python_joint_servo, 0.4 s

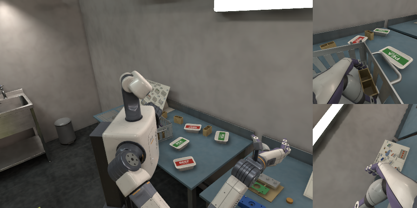R joints 46 25 -23 106 -113 47 -94, 613 -32 484, 3 100 6, 99 -3 -13, 96, tips 15 -12 123, 21 106 124, 4 106 125, -13 107 122, -28 104 102. L joints -40 18 94 72 86 -91 -40, -5 644 63, 34 -43 -84, -77 -63 1, 82, tips 15 1 125, 24 -96 125, 6 -96 125, -10 -43 56, -22 -41 51. Torso joints 842. Base. Camera 376 -849 1013, -22 89 -41, 97 21 -9
right.servo_j([0.798, 0.435, -0.399, 1.843, -1.978, 0.825, -1.639])
right.gripper.move(0.096)
right.move_thumb(0.015, -0.012, 0.123)
right.move_index(0.021, 0.106, 0.124)
right.move_middle(0.004, 0.106, 0.125)
right.move_ring(-0.013, 0.107, 0.122)
right.move_little(-0.028, 0.104, 0.102)
left.servo_j([-0.697, 0.321, 1.634, 1.260, 1.501, -1.592, -0.693])
left.gripper.move(0.082)
left.move_thumb(0.015, 0.001, 0.125)
left.move_index(0.024, -0.096, 0.125)
left.move_middle(0.006, -0.096, 0.125)
left.move_ring(-0.010, -0.043, 0.056)
left.move_little(-0.022, -0.041, 0.051)
torso.move(0.842)
base.move(0.000, 0.000, 0.000)

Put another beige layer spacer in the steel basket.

left.servo_j([-0.697, 0.321, 1.634, 1.260, 1.501, -1.592, -0.692])
left.gripper.move(0.096)
left.move_thumb(0.015, 0.011, 0.124)
left.move_index(0.024, -0.104, 0.124)
left.move_middle(0.006, -0.105, 0.125)
left.move_ring(-0.010, -0.040, 0.063)
left.move_little(-0.021, -0.039, 0.058)
